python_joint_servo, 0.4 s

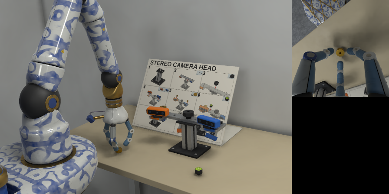R joints -1 25 0 138 0 17 -26, 365 10 35, 0 0 -100, 89 46 0, 40, tips 0 -28 147, 24 14 147, -24 14 147. Torso joints 536. Base. Camera -533 -855 603, 74 60 -30, 61 -79 -7
arm.servo_j([-0.022, 0.439, 0.008, 2.407, 0.005, 0.298, -0.453])
arm.gripper.move(0.040)
arm.move_thumb(0.000, -0.028, 0.147)
arm.move_index(0.024, 0.014, 0.147)
arm.move_middle(-0.024, 0.014, 0.147)
torso.move(0.536)
base.move(0.000, 0.000, 0.000)

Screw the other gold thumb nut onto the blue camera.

arm.servo_j([-0.035, 0.469, -0.001, 2.401, -0.005, 0.275, -0.447])
arm.gripper.move(0.039)
